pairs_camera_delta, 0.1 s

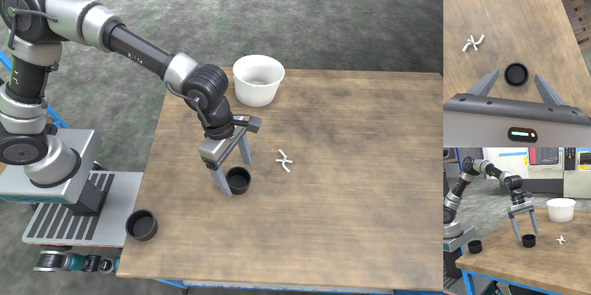R 43 77 594, 27 69 67, -55 68 -48, 100. Camera 1657, 0 -58 -82

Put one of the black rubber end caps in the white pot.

position x=+5 y=+14 z=+13 rotation rx=+0.2 ry=-0.2 rz=+0.1
